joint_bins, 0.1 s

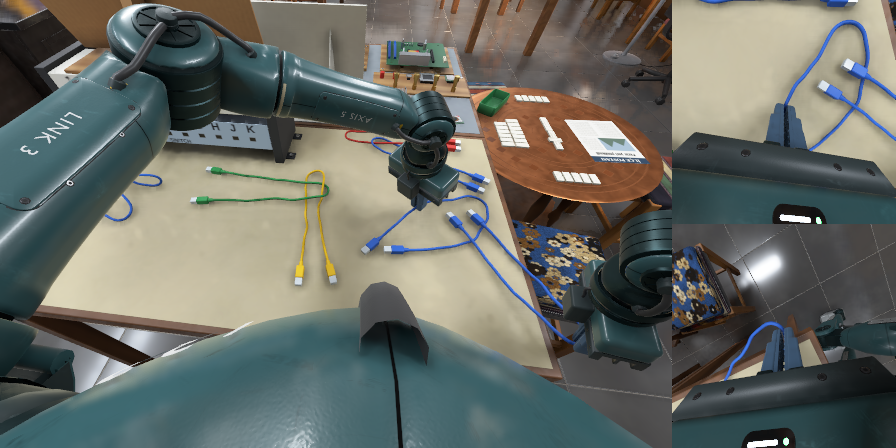R joints 100 74 -120 139 -106 90 -9, 270 -319 42, -7 -25 -97, -97 24 0, 4. L joints 95 -2 -112 73 -88 57 -144, 508 -98 40, 20 -17 -96, -65 -76 0, 4. Torso joints 344. Base. Head 8 52. Camera 104 10 464, 61 9 -79, 14 -99 0

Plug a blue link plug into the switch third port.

121 117 129 128 127 125 148 0 126 125 125 128 125 127 140 0 128 128 128 128 128 128
